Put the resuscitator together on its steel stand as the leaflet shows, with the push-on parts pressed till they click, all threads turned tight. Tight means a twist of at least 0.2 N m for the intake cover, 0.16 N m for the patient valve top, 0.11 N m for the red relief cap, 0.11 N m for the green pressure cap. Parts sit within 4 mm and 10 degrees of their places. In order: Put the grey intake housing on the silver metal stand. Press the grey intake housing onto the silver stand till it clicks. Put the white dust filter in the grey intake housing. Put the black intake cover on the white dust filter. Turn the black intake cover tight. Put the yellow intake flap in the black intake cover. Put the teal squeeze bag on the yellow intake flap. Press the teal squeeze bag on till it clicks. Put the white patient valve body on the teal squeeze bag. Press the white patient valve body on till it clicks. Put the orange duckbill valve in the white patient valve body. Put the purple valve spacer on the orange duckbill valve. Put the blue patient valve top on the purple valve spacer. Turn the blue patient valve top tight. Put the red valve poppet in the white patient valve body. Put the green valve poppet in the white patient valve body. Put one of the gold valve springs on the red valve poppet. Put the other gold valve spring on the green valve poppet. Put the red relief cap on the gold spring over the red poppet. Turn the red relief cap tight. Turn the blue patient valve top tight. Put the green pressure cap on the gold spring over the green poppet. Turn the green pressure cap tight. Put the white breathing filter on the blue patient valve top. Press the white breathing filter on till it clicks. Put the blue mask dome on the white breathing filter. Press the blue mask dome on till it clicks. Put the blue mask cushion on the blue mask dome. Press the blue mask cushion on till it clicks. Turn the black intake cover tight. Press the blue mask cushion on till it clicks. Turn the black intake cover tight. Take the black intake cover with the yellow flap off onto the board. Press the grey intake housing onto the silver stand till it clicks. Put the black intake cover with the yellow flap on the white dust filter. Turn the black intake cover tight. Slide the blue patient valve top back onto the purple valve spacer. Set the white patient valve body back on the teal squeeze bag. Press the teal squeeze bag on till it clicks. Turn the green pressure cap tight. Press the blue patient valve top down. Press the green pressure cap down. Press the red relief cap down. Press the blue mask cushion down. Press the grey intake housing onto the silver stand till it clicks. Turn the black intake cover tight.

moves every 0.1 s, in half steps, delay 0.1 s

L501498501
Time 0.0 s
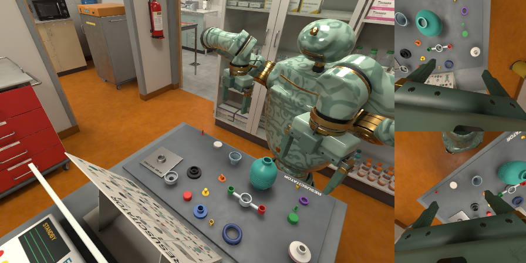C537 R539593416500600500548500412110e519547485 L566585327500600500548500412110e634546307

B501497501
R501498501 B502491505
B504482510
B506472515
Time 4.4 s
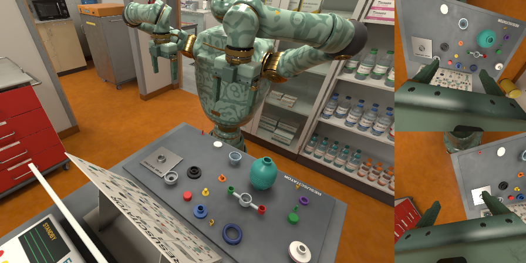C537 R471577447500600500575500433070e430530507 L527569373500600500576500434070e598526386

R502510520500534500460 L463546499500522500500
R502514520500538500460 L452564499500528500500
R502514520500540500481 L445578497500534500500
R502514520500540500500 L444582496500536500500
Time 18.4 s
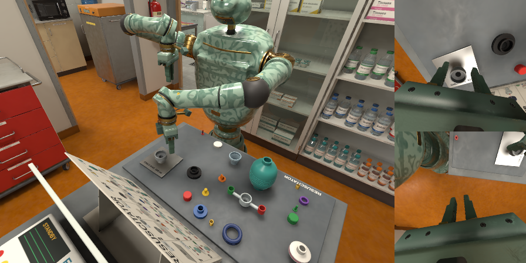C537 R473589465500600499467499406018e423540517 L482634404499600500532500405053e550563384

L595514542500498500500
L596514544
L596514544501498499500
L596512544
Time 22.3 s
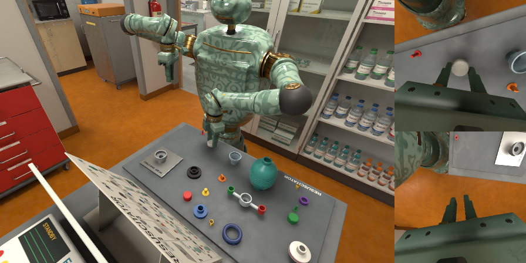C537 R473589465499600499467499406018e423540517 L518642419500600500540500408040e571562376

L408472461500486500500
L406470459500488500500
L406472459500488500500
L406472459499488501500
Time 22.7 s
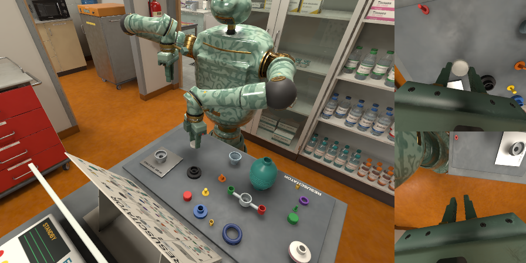C537 R473589465499600499467499406018e423540517 L498636410500600500548500412040e560560380

L406472459499486501500
L408472461500486503500
L412474462500488503500
L418478462499490501500
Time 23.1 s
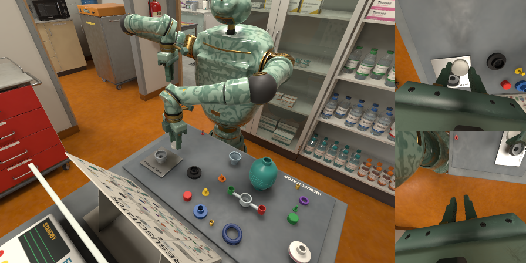C537 R473589465499600499467499406018e423540517 L478630402500600501556501417040e548559386

L436496470499490501500
L454516480499492501500
L476526489
L492526494499498501500
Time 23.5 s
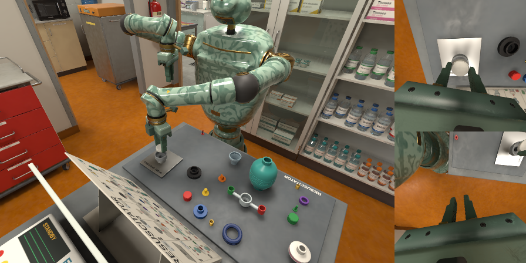C537 R473589465499600499467499406018e423540517 L467632398500600501560501420040e539563392

L500516497
L503508500
hold
hold
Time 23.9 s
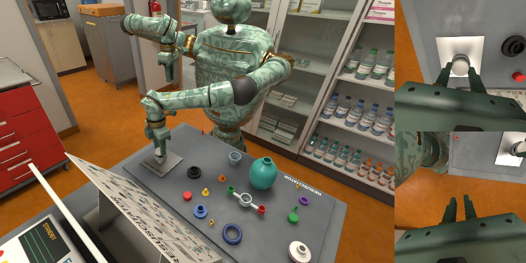C537 R473589465500600499467499406018e423540517 L467634398499600500561501421040e539565392

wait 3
L500504500499500499500
L501508499
L501512499
L500512500
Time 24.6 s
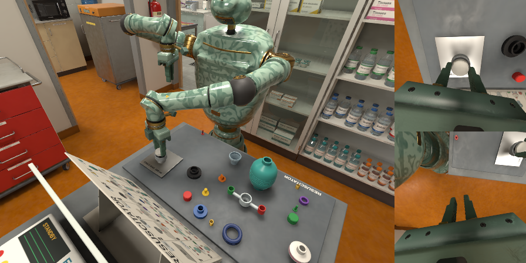C537 R473589465500600499467499406018e423540517 L467636397500600500561500421040e538566393

L501512501
L501510501
hold
L500502500
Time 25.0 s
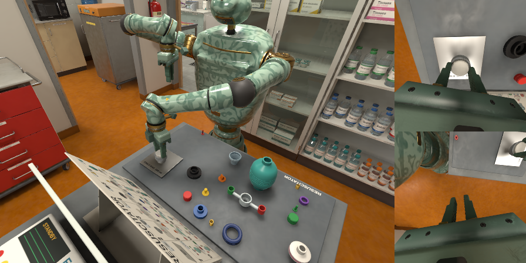C537 R473589465500600499467499406018e423540517 L467638397500600500561500421040e538567393

hold
hold
L501498501
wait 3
L500500500500500500529
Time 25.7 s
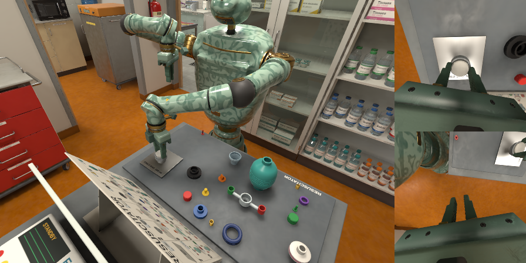C537 R473589465500600499467499406018e423540517 L467638397500600500561500421040e538567393

hold
hold
L501498501
hold
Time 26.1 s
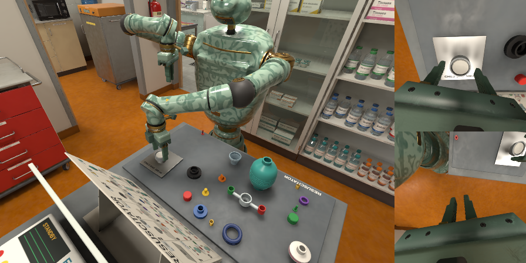C537 R473589465500600499467499406018e423540517 L467638397500600500561500421069e538567393

hold
L503490500500498500500
L504474499500496500500
L521466491500490500500
L549470479500482500500
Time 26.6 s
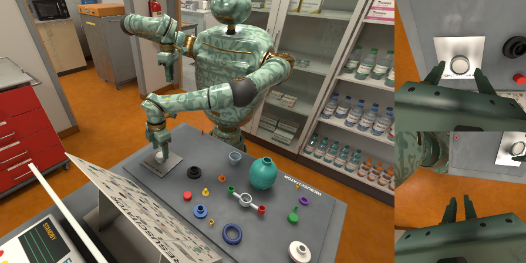C537 R473589465500600499467499406018e423540517 L468635397500600500562500422069e540564391

L577480465500476500500
L596492459500472500500
L604500456500472500500
L602500456503472500500
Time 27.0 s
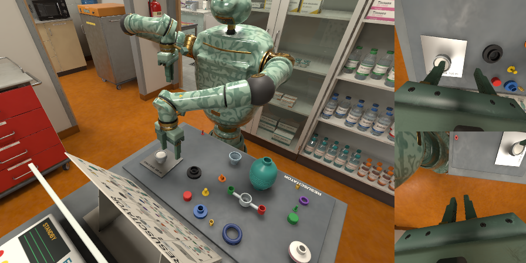C537 R473589465500600499467499406018e423540517 L484632390499600499575500434069e557559381

L590510461503474500500
L569526471501478499500
L542536483500484497500
L517534492
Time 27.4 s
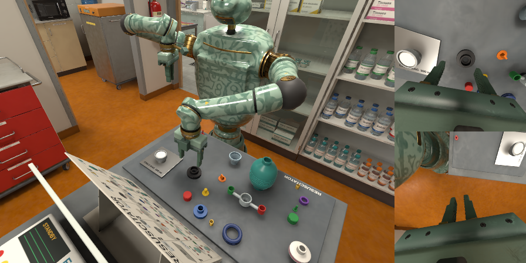C537 R473589465500600499467499406018e423540517 L501636382499600500585501448069e571560377

L504524499500496500500
L501512501
hold
hold
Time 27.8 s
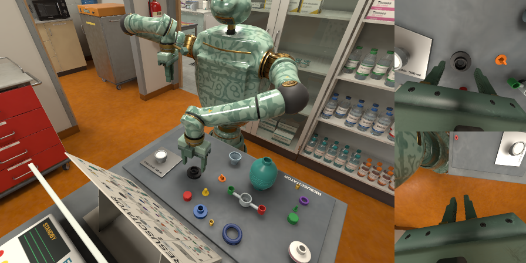C537 R473589465500600499467499406018e423540517 L502640382499600500587501450069e571562376

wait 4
L501510501
L501524501499502499500
L503536500
L500538500
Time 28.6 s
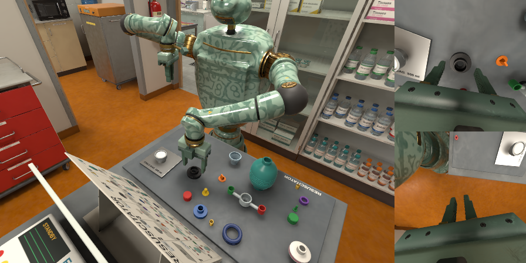C537 R473589465500600499467499406018e423540517 L502643382500600500586500450069e570565376

L500530500
L501520501
L501510501
hold
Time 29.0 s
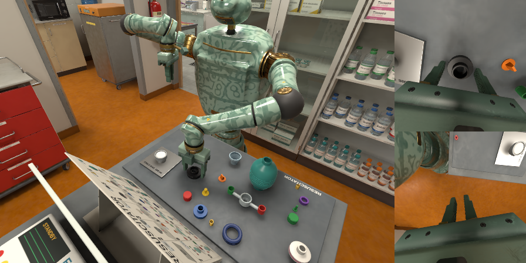C537 R473589465500600499467499406018e423540517 L502649382500600500586500450069e569568377

hold
hold
L500498500500500500497
hold
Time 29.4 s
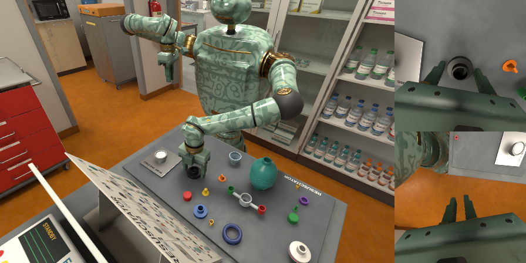C537 R473589465500600499467499406018e423540517 L502649382500600500586500450066e569568377

L500498500500500500497
hold
L501500501500500500497
hold
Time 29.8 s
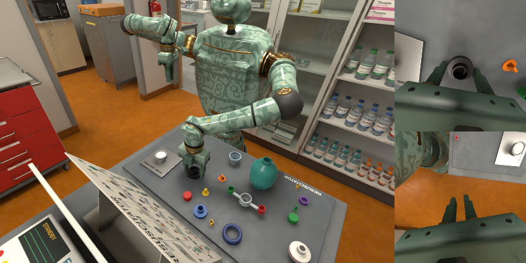C537 R473589465500600499467499406018e423540517 L502649382500600500586500450060e569568377

L501500501500500500497
hold
L500498500500500500497
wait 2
L501498501500500500496
L501498501500500500509
hold
